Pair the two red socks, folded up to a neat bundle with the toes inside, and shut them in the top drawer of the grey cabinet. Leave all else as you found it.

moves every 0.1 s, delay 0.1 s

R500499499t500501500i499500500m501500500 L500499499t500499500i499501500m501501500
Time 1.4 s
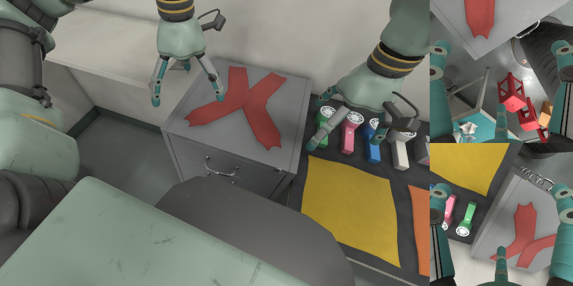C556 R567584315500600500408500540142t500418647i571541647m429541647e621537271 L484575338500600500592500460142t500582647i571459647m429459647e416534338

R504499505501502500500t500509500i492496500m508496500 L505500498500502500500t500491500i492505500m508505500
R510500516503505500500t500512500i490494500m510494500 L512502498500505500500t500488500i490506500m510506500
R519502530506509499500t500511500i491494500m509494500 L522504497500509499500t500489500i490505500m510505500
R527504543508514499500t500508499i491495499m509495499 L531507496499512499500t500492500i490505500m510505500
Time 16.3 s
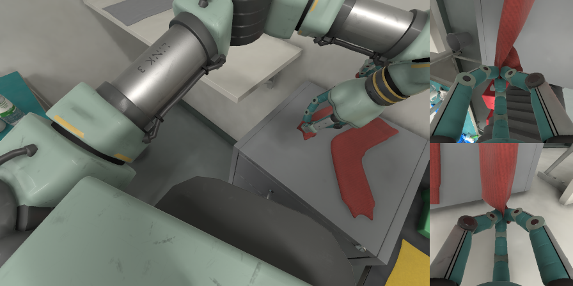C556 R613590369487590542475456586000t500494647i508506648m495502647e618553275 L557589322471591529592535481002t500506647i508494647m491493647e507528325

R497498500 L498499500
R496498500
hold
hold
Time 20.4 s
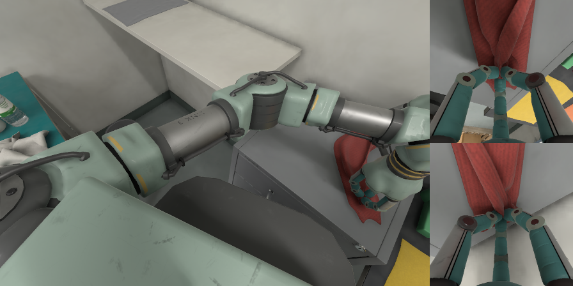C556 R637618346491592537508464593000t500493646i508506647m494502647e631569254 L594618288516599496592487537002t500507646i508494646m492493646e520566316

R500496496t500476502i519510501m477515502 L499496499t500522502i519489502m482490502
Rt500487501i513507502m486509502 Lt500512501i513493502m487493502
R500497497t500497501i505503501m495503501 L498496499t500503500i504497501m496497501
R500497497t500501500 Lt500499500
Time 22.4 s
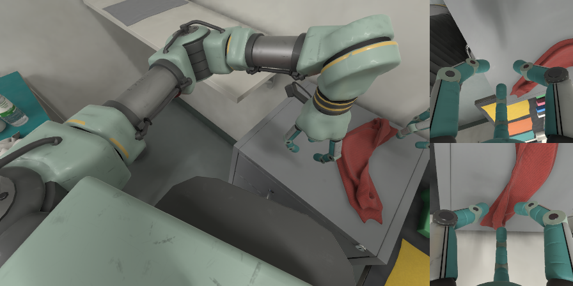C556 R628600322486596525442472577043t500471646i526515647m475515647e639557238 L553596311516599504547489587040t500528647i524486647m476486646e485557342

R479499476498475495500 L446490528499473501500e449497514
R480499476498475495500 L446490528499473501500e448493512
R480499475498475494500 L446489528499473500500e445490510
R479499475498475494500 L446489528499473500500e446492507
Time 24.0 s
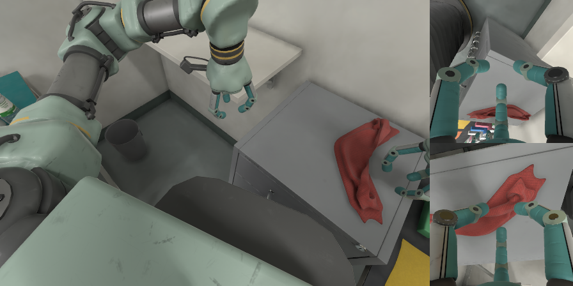C556 R605601292496600506401496486043t500471646i526515647m475515647e642550227 L509588335511599511472492596040t500528647i524486647m476486646e440552347

R482508478499479495500
R486517484499484497500
R491520489499489498500
R495516494
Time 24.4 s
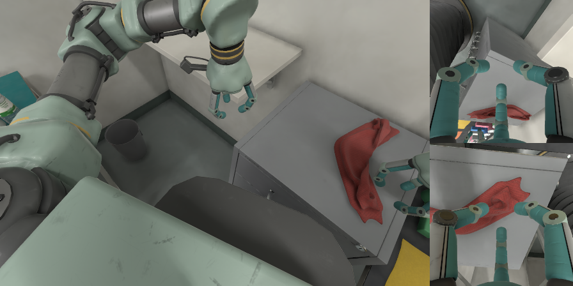C556 R600603285500600505407502463043t500471646i526515647m475515647e642550227 L509588335511599511472493596040t500528647i524486647m476486646e440552347

hold
R498502499
hold
hold
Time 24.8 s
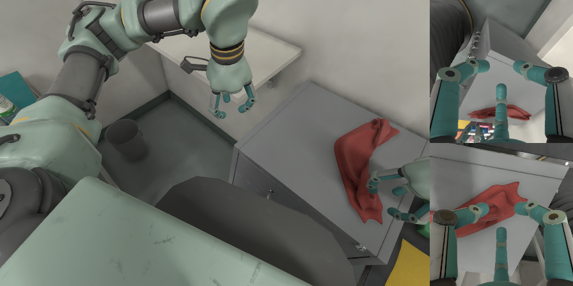C556 R599608284501600504409502459043t500471646i526515647m475515647e642552227 L509588335511599511472493596040t500528647i524486647m476486646e440552347

hold
R493508500499501500500t500505500i495497500m505497500
R487518500497501500500
R484526500t500505500i495497499m505497499
R485528500497500501500t500502499i496498498m504497498
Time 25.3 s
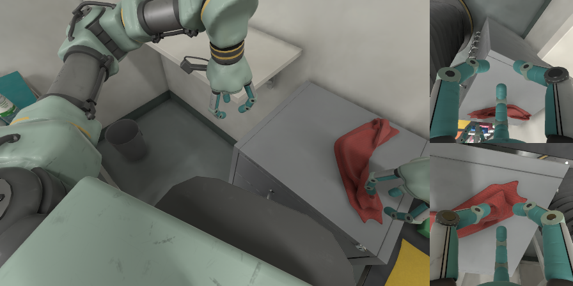C556 R598610284501600503409502459036t500474646i523513647m478513647e642553229 L509588335511599511472493596040t500528647i524486647m476486646e440552347

R490526500t500508497i489494495m511494495
R494522500t500502499i497498499m503499499
R497514499t500505499i494496498m506496498
Rt500496502i505503503m495503503
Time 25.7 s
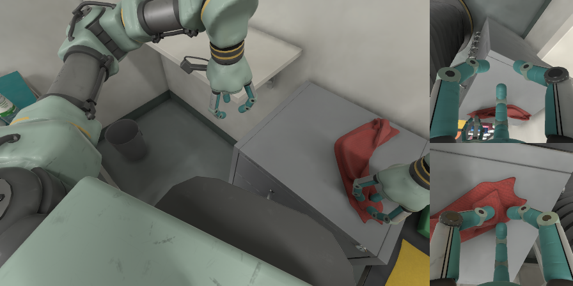C556 R594618284500600500409500459019t500480645i515509644m486508644e641558232 L509588335511599511472493596040t500528647i524486647m476486646e440552347

R499502499t500500501i500500501m500500501
Rt500502500i498499500m502499500
Rt500503499i497498499m503498499
Rt500501500i499499500
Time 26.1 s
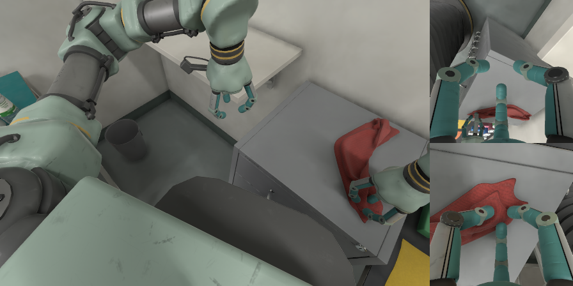C556 R594620284500600500409500459021t500480646i516509645m485509645e641559232 L509588335511599511472493596040t500528647i524486647m476486646e440552347

Rm500500501
Rt500499501i501501501m499501501
Rt500506498i492496497m507496497
R500499499t500517492i480489488m520488487
Rt500526485i470483476m530483476
Rt500522486i475485478m525485478
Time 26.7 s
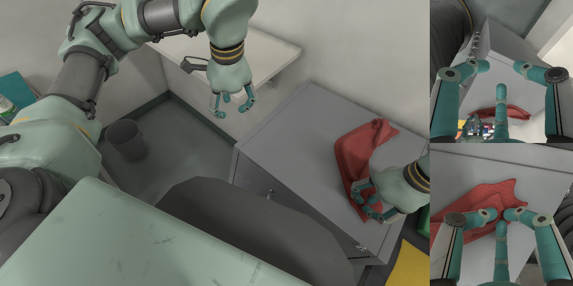C556 R594620284500600500409500459002t500488643i507504642m493504642e641559232 L509588335511599511472493596040t500528647i524486647m476486646e440552347

Ri477486480
hold
Rm525485479
hold
Ri476486479
Rt500521487m525485478
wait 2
Rt500521486
hold
R499496500500500502500
R499492499501500506500
R499487499501500512500
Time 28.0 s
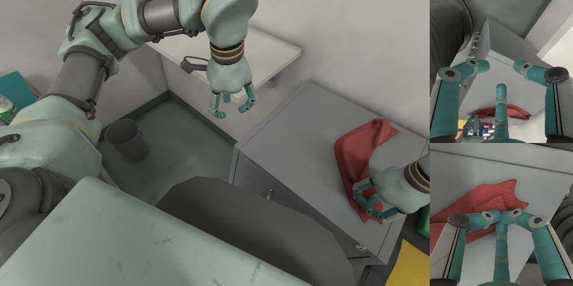C556 R594620284499600500409499459000t500490643i505503641m495504642e641559232 L509588335511599511472493596040t500528647i524486647m476486646e440552347

R498483498502500517500
R498480497502500521500
R497479497503500522500
R496480497503500523500
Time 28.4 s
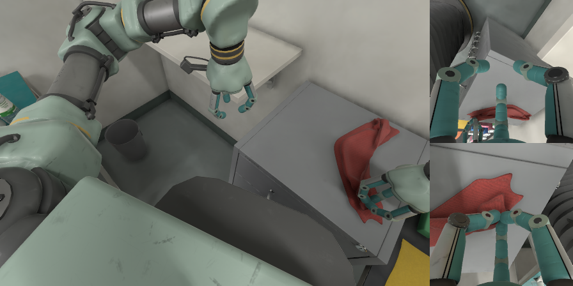C556 R593616284482598501410484459000t500490643i505503641m495504642e642559225 L509588335511599511472493596040t500528647i524486647m476486646e440552347

R495481498503500523500
R495484497503500523500
R495485498503500523500
R495486497503501522500
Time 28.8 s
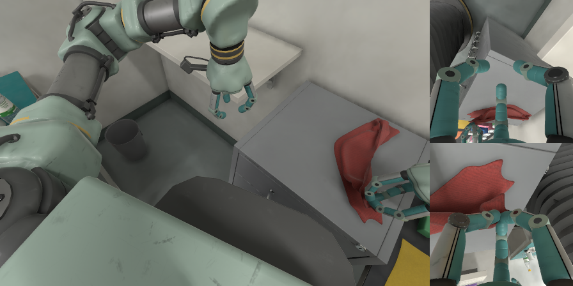C556 R592610283459591504417464458000t500490643i505503641m494504642e643559217 L509588335511599511472493596040t500528647i524486647m476486646e440552347

R495487498503501520500
R496490498502501516500
hold
R498496499
